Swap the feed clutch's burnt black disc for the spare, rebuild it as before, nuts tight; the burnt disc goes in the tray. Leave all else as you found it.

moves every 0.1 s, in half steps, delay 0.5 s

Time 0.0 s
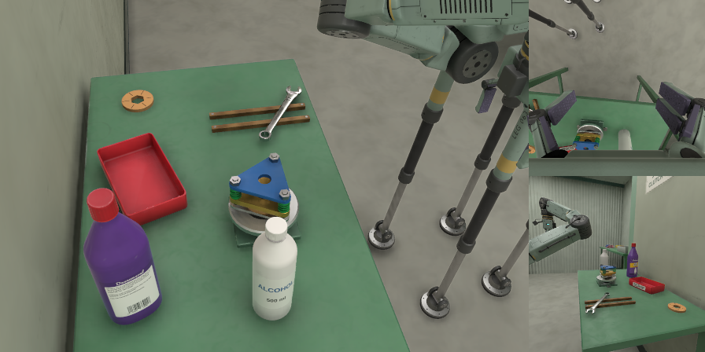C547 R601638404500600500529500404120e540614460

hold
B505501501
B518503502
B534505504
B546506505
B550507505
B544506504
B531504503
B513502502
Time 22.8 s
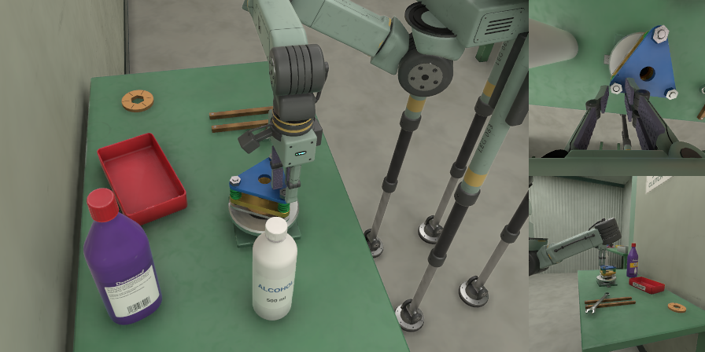C547 R515667402500600500480500598026e508620492

R500500500500516500500
hold
hold
R500500500500494500487
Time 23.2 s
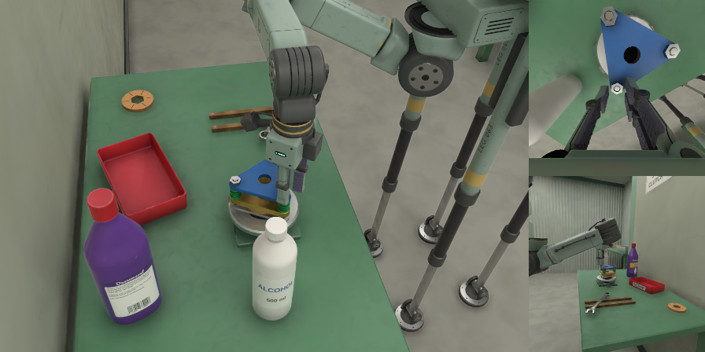C547 R515667401500600500549500587026e508620491

R502500501500486500500
R502500501500468500500
R501498503500448500500
R501498503500422500500
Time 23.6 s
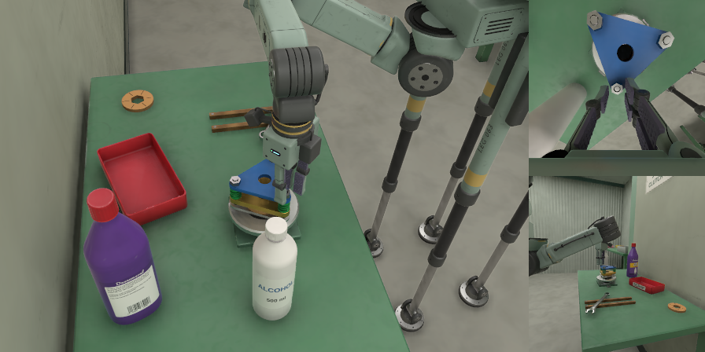C547 R515667401500600500560500580026e509618491

R501498506500404500500e483540493
R501496506500396500500
R498496506500392500500
R498496506500392500500e497510501
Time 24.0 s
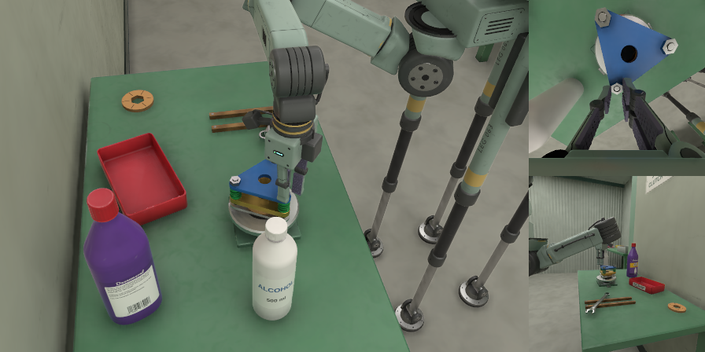C547 R515667401500600500546500589018e508619491

R498496506500394500500
R497496505500394500500e504492505
R497494505500394500500
R497494505500412500500e504488505
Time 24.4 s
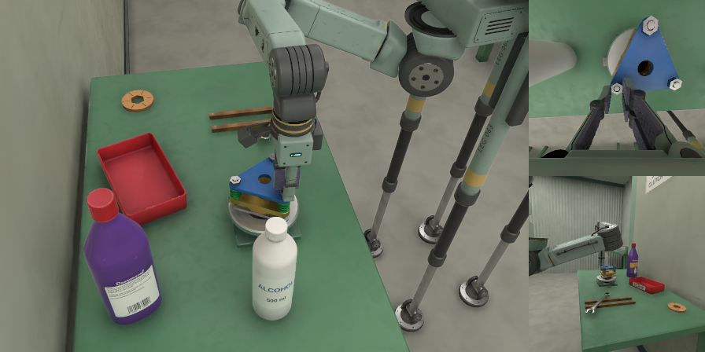C547 R515667402500600500479500598017e505626490

R497496505500432500500e507482505
R498496503500460500500
R498496503502484501500
hold
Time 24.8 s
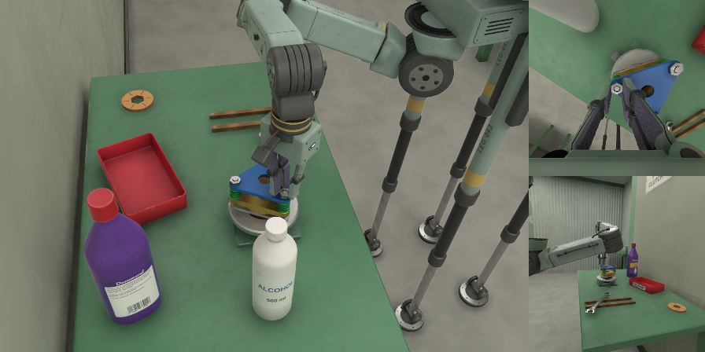C547 R514667403500600500416500555017e504629490

hold
R498496503500474500500
R496496502500444500500e498504499
R496494502500416500500e502494501
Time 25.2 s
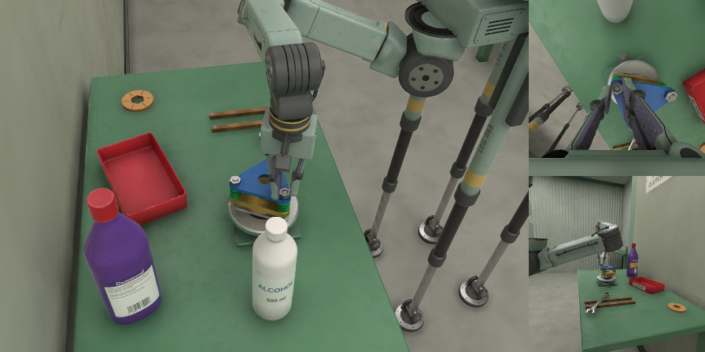C547 R514667403501600500401501516017e505627491

R493494503500398500500
R494494501500388500500e502496501
R493494500500388500500e501498498
R494494498499386502500e504488501
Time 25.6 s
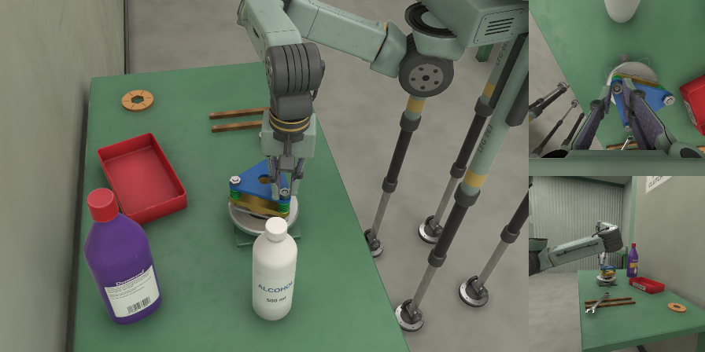C547 R514667403501600500400501503017e505628490

R494494498499388502500e499498497
R497496498499406502500
R497496498500424500500e504488498
R497496501500456500500
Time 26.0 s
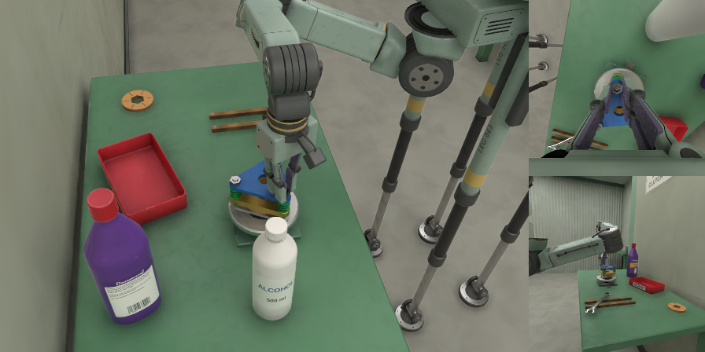C547 R513667403501600500423501436017e504629490

hold
hold
hold
R497496501502476501500
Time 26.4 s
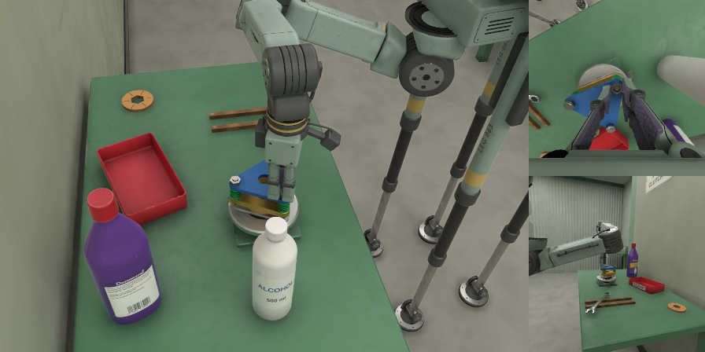C547 R513667402500600500487500401017e504629489

R498496499502448501500
R498496499500424500500e501498496
R499496497500408500500e503490499
R499496497499400502500e501496498
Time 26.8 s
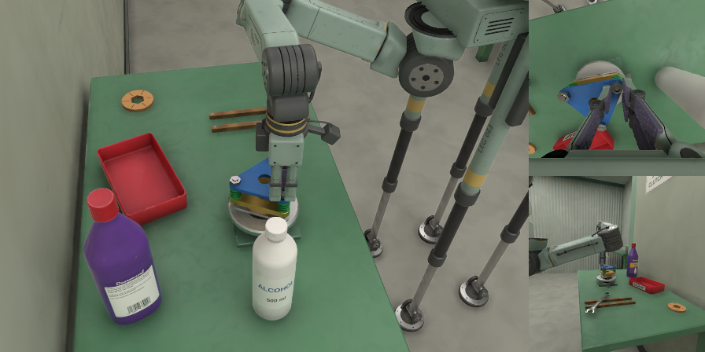C547 R513667402501600500499500400017e505627490

R499496497500396500500e501494498
R501496498500400500500
R501496498500400500500
R501496498500412500500
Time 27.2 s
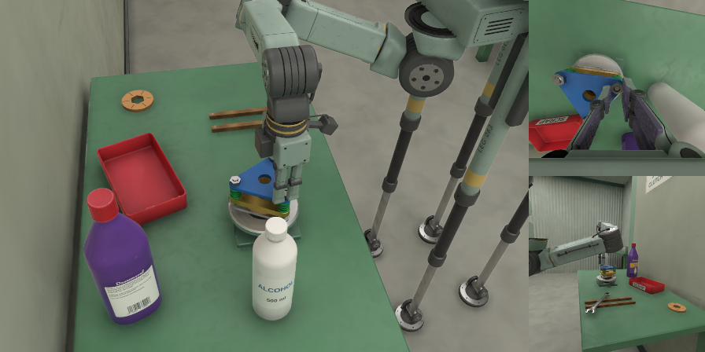C547 R513667401501600500539500408017e504629489

R501496498500432500500
R500496500500460500500
hold
hold
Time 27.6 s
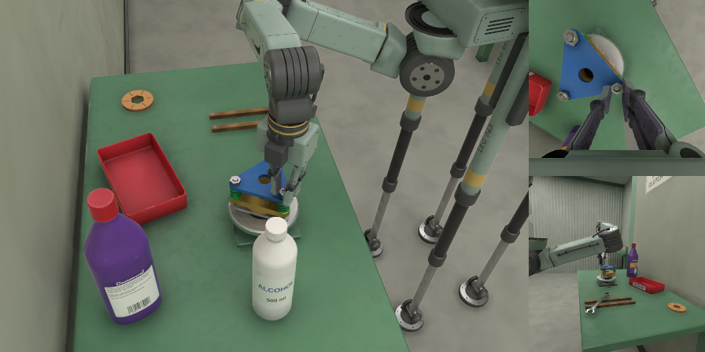C547 R513667401500600500591500459017e504628488

hold
R498496499500506500510
R497496501500516500509
R497496501499534502500e506480509
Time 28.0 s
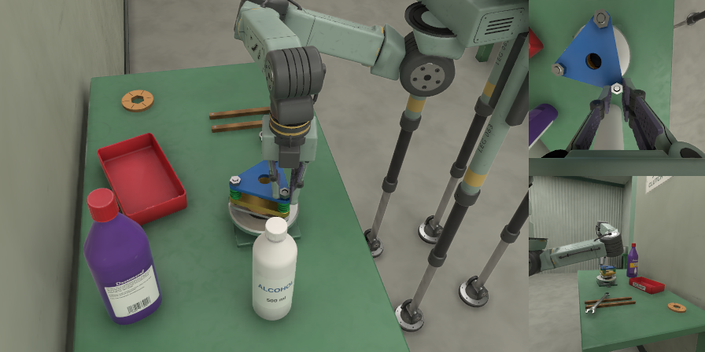C547 R514667401500600501600500499017e503633486

R496496499499556502500
R494496501500582500500
R493496503500600500500
R495500504500610500500
R498500503500610500500
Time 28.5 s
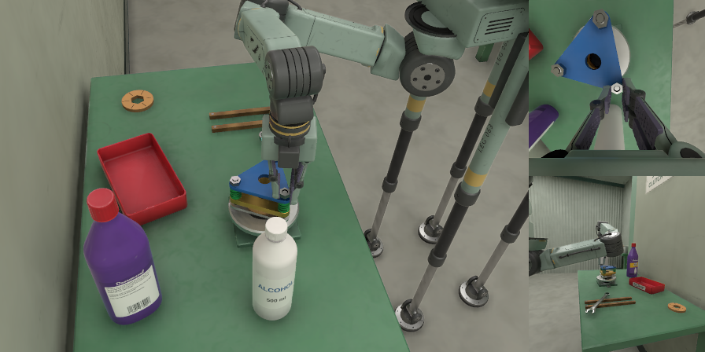C547 R514667401500600501600500495017e503633486

R498500503500612500500
R499500504500612500500
R498502506500610500500e509484508
R501500506500610500500e504494508
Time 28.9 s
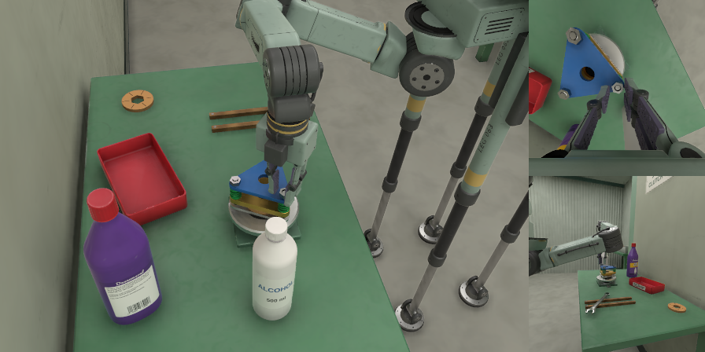C547 R513666401500600500583500444027e505627488

R502500504500610500500e499502504
R502500504502610501500e497508505
R502502504500610500500e499504502
R505502503500612500500e499502504
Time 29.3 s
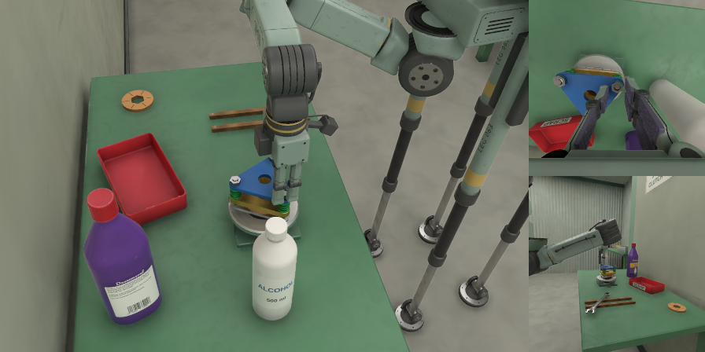C547 R512667402500600500517500402026e508620491

R505500503500610500500e502498504
R503500502500608500500e500502500
R504500501500610500500e502496501
R506500499500612500500e499498497
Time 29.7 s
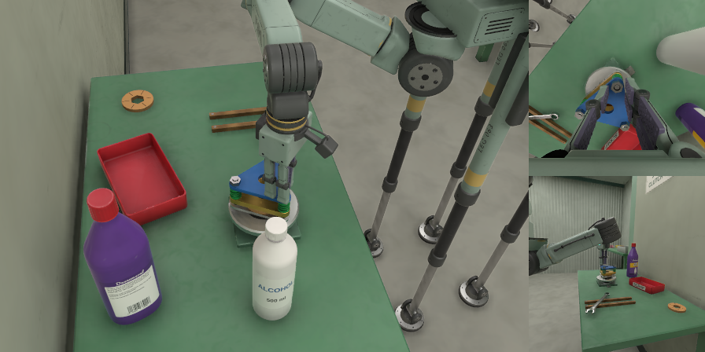C547 R513667403500600500442500418026e508620492

R506500499502612501500e501496498
R504500498500612500500e496508495
R505500496500610500500e501498496
R503500495500610500500e499502494
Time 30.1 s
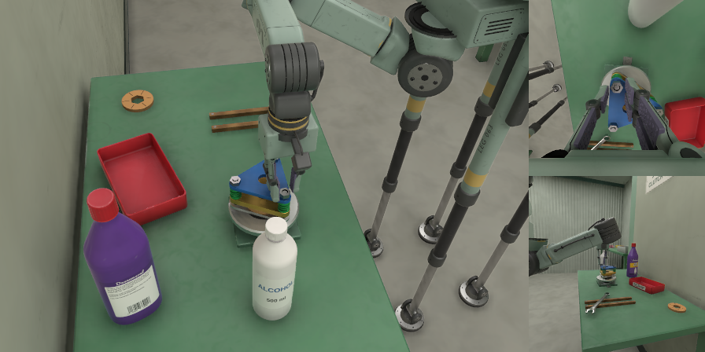C547 R513667403500600500401500484026e508620493

R502500497500610500500e503494495
R501500496500612500500e498504496
R501500496500612500500e502494494
R500500493500606500500e497504493
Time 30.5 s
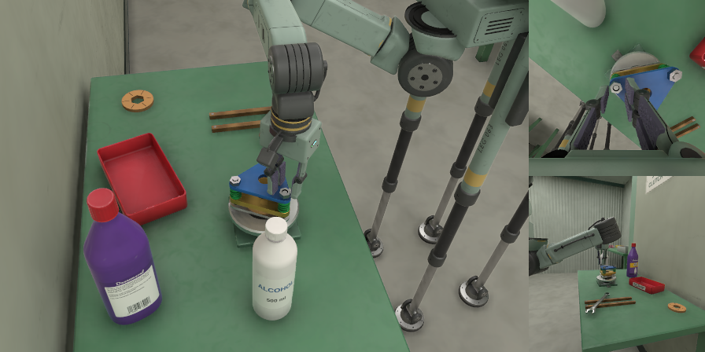C547 R514667403500600500420500560026e508620492

R499500494500594500500e499500494
R498500496500572500500
R498500499500542500500
hold
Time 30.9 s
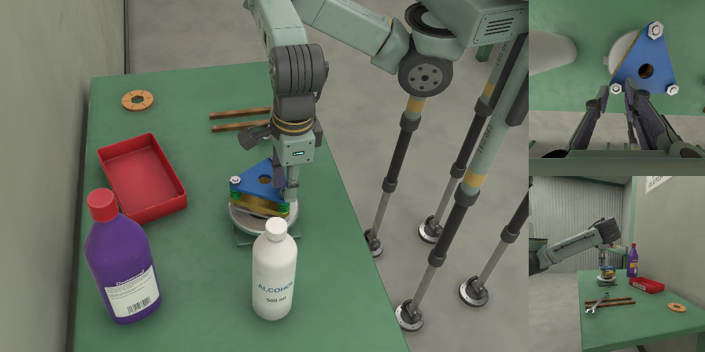C547 R515667402500600500488500599026e508619492

hold
hold
R500498500500494500487
R500498500500486500500
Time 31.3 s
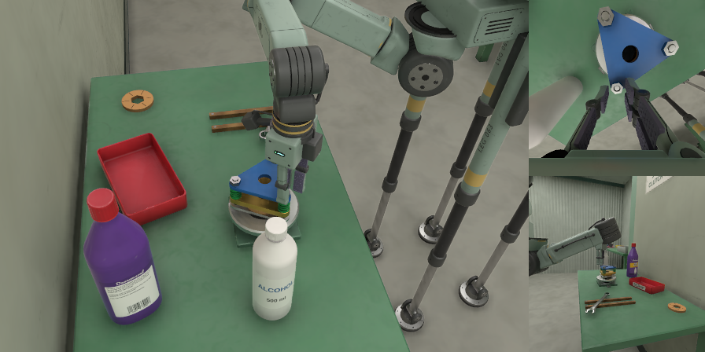C547 R515667401500600500552500586026e508618491

R501500503500472500500
R501500503500454500500
R501500503500430500500
R501498506500412500500e485538494
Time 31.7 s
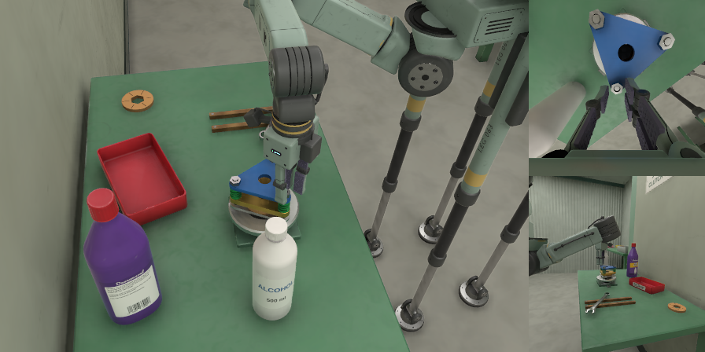C547 R515667401500600500557500582026e509618491

R501498506500406500500
R501498506500404500500
R499496504500404500500e492522497
R498496506500404500500e499502502
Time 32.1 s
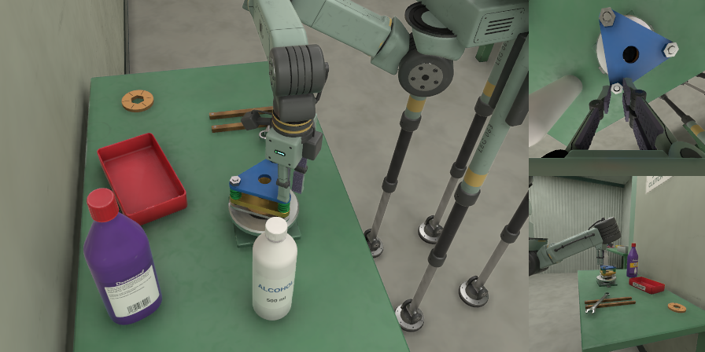C547 R515667401500600500540500592019e508619491

R497496505500404500500
R497496505500406500500e504490505
R497496505500418500500
R498496503500438500500
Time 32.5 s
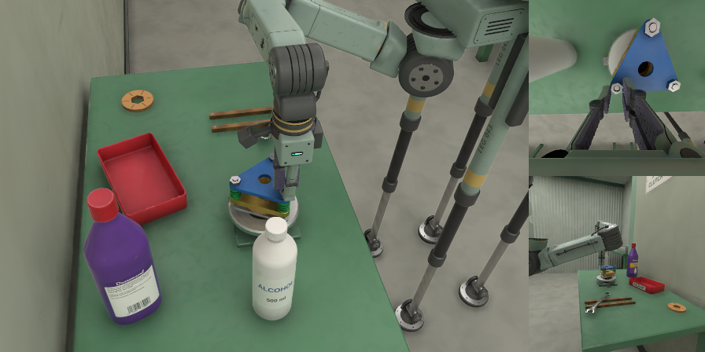C547 R515667402500600500476500597019e505627490

R498496503500464500500
hold
R501496503502498501500
hold
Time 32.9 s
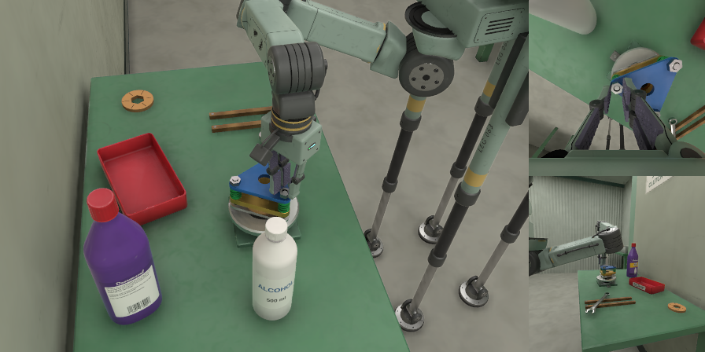C547 R515667403500600500420500560019e505628490

hold
hold
hold
hold
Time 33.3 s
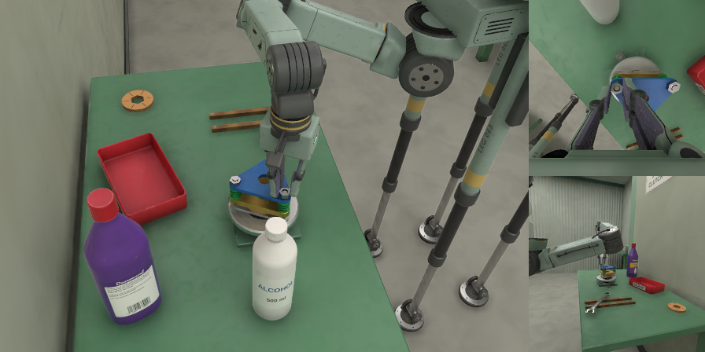C547 R514667403500600500406500534019e504629490

R498496503500474500500e505486506
R496496502500442500500e505484506
R495496504500414500500e502494501
R493496503500396500500e502494501
R494496501500388500500
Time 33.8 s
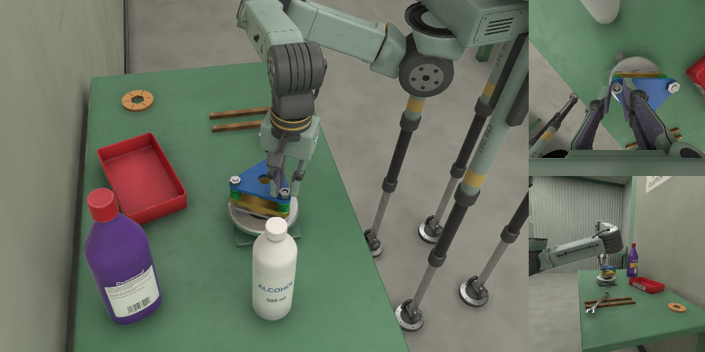C547 R514667403500600500406500533018e504629490

R493496500500386500500e501498498
R494496498500386500500e501500496
R495496497500388500500e504488498
R498496496500402500500
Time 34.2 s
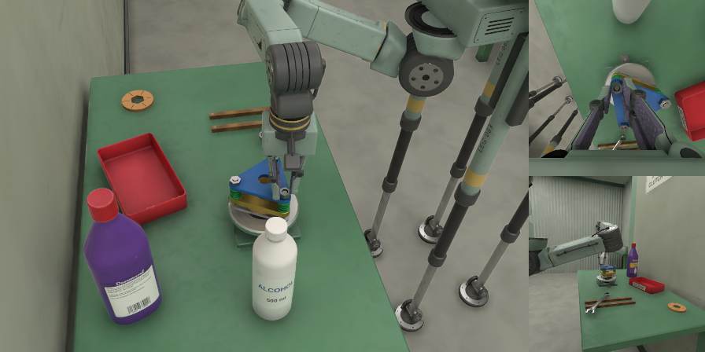C547 R514667403500600500401500488018e505628490

R499496497500422500500e499502494
R500498500500456500500
R500498500
R500498500500498500500
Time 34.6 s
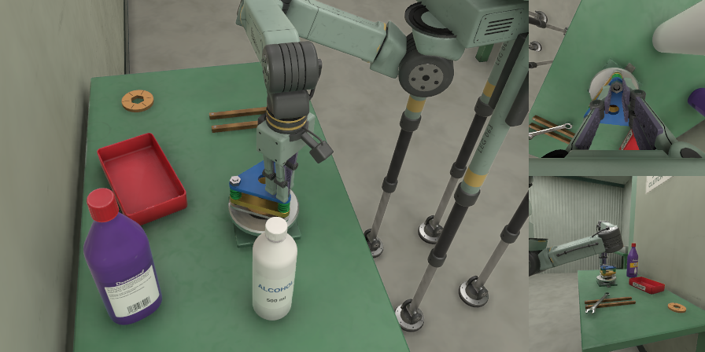C547 R513667403500600500441500419017e505628490

hold
hold
hold
hold
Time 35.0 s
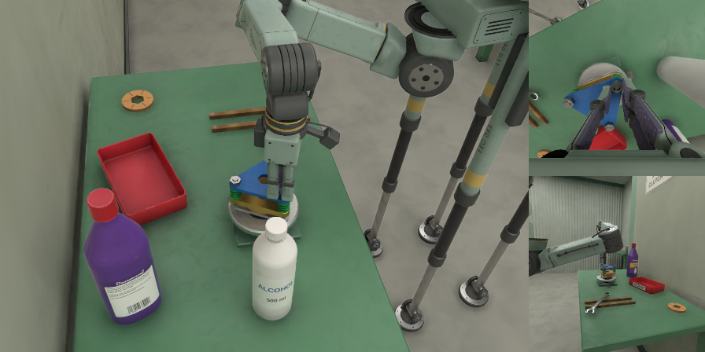C547 R512667402500600500483500401017e504629489

hold
R502490501
R502482504500504500500
R518470517500518500500
R533462533500538500500
R540482544500564500500
R527498535500554500500
hold
R502500501501504498500
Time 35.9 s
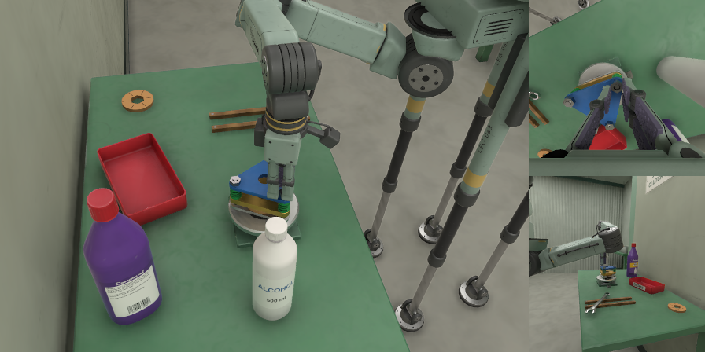C547 R513665403500600500481500402014e505628489

hold
hold
hold
hold
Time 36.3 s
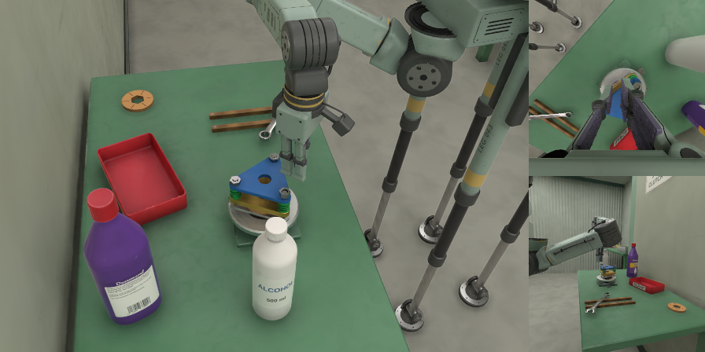C547 R519661410499600500449499414013e508622497

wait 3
R496498495500520500513
R494496491500544500500
R492494487500572500500
R492496487500590500500e506484495
R492496487499600502500e504488491
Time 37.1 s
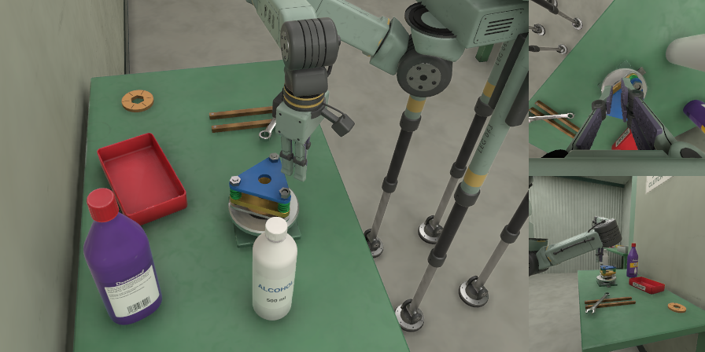C547 R519661410500600500448500414013e508622497

R491500489500600500500e498502489
R491500489500602500500e502494489
R492502487500602500500e496502488
R492502487500600500500e496502488
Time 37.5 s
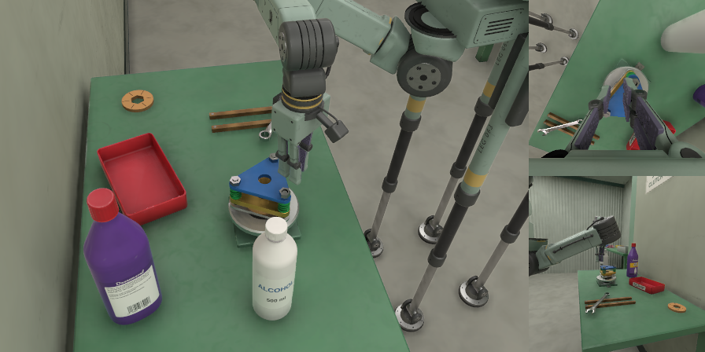C547 R518661408500600500426500433025e510618496

R493506488500598500500e492512490
R494510491500580500500e497504493
R496514495500558500500e503496499
R498520499500532500500e502496504
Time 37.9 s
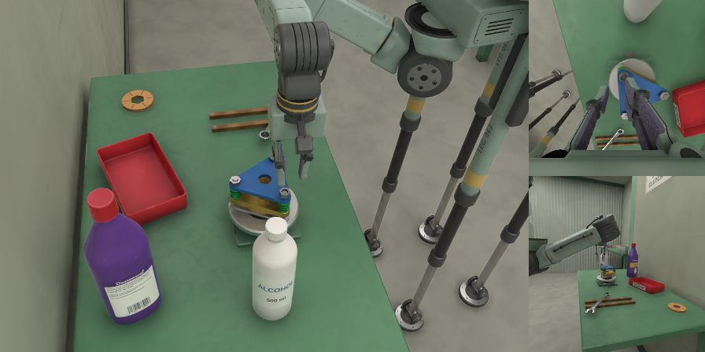C547 R516661406500600500400500499026e510617494

R500524500499510502500e498506503
R500520500
R500514500500500500500
hold
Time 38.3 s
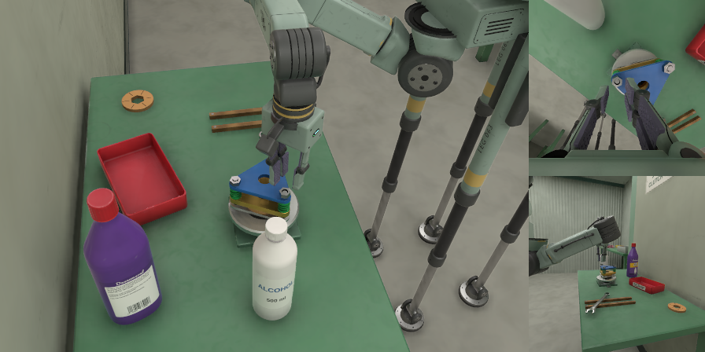C547 R515662403500600500421500561026e509618492

hold
hold
hold
hold
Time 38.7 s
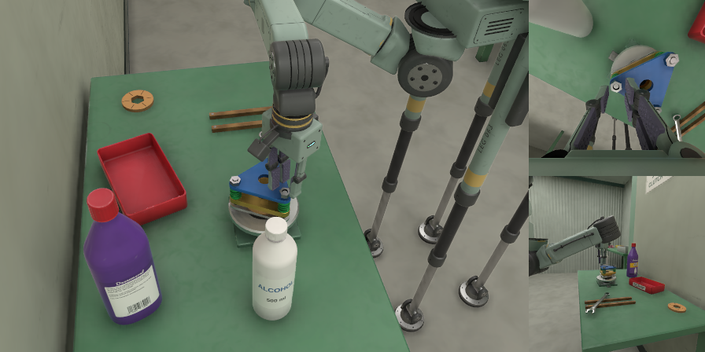C547 R515666403500600500430500572026e509618492

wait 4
R500500500500496500486
R500500500500488500500
R499500502500472500500
R497500501500452500500
R496498502500432500500
R496498502500414500500
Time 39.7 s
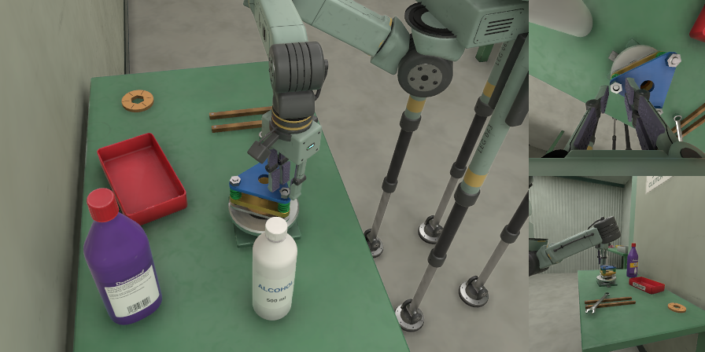C547 R515667403500600500430500572026e509619492

R494498501500406500500
R494498501500404500500
R494498501500402500500e495512497
R496500499499404502500e499502497
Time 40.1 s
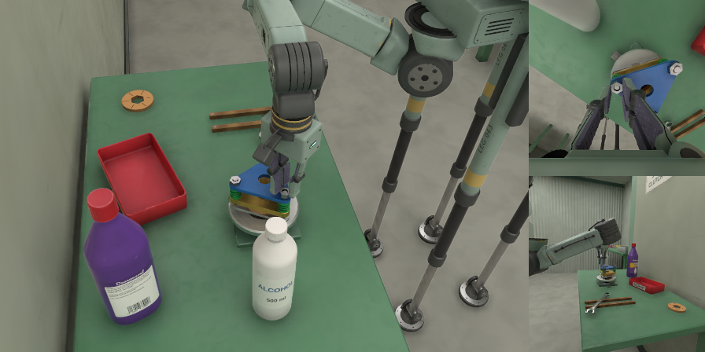C547 R515667403500600500418500557017e508621492

R497500498501404503500e501496498
R497500498500406500500e502494497
R497498498500418500500
R497500498500438500500
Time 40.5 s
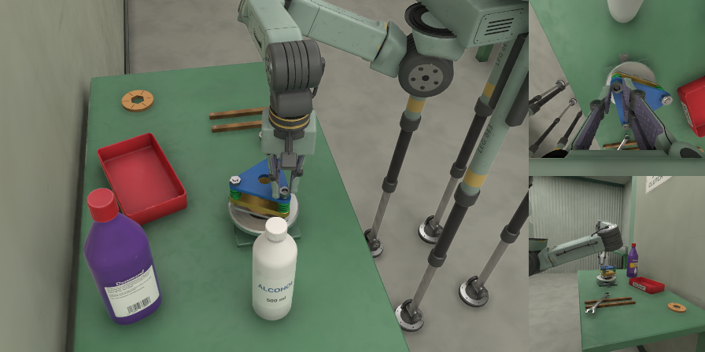C547 R514666403500600500400500496017e505628491

R498500499500464500500
hold
R500500500500498500500
hold
